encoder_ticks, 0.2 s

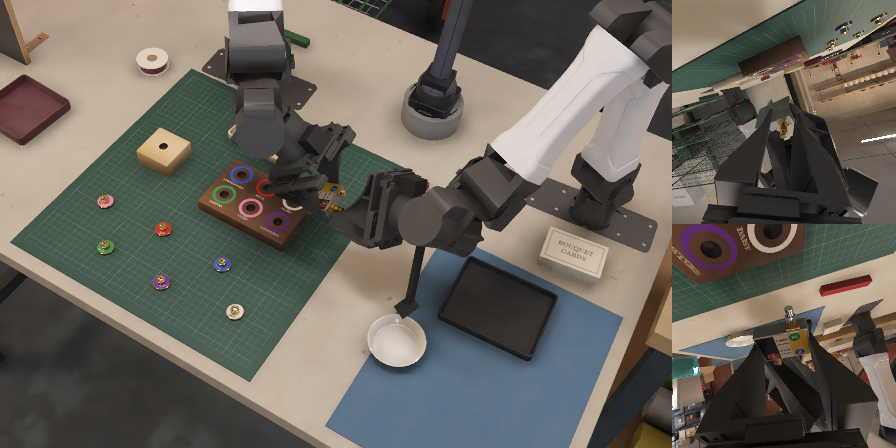R joints 32 4 112 43 51 -47, 305 -50 93, -9 69 -72, -99 1 13, 49. L joints 29 6 131 -1 27 -75, 331 -4 86, -16 -93 -32, 80 -31 51, 25. Camera 930 248 963, -55 -24 -80, -46 89 5
2412,2092,3320,2533,2628,1519,49,2381,2118,3533,2032,2354,1199,25

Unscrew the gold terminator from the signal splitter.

2412,2092,3320,2533,2628,1519,44,2381,2118,3515,2131,2353,900,25
